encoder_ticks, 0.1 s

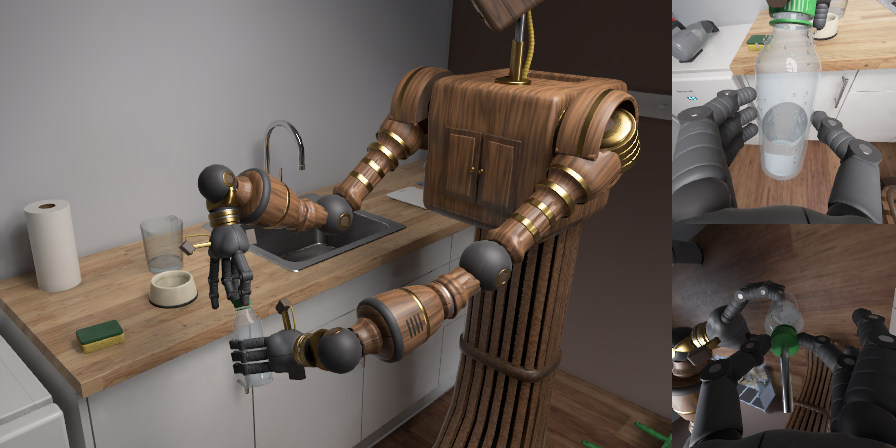R joints 45 6 75 33 -110 110, 688 -182 1123, 14 44 -88, -13 -88 -46, 25, tips 0 -22 144, 23 78 145, 0 21 145, -23 78 145. L joints 47 -14 35 59 -71 -12, 697 -131 1032, 11 -92 -39, -98 -4 -18, 59, tips 0 39 145, 23 -37 147, 0 -37 147, -23 -37 147. Torso joints 904. Camera 1291 687 1697, -66 -66 -37, -71 70 2
2559,2115,2902,2426,802,3298,25,0,-22,144,23,78,145,0,21,145,-23,78,145,2580,1894,2441,2720,1245,1916,59,0,39,145,23,-37,147,0,-37,147,-23,-37,147,904

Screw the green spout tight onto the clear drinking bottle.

2557,2116,2905,2430,800,3300,10,0,1,135,23,78,145,0,-13,128,-23,78,145,2575,1894,2449,2719,1243,1919,50,0,34,145,23,-32,147,0,-32,147,-23,-32,147,904
